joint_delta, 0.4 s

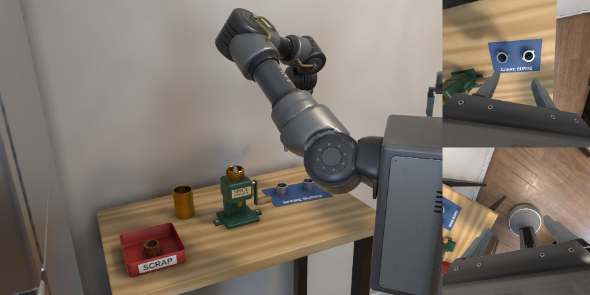R joints 152 -10 -132 93 -28 58 -157, 456 29 1113, 0 0 -100, 0 -100 0, 110. L joints -35 136 30 107 -65 30 161, 475 428 1001, -1 1 -100, 37 -93 -1, 66. Torso joints 645. Camera -648 154 1436, 85 40 -35, 41 -91 -6

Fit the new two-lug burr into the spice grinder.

R501500501500500501500500 L342516555454556417501500
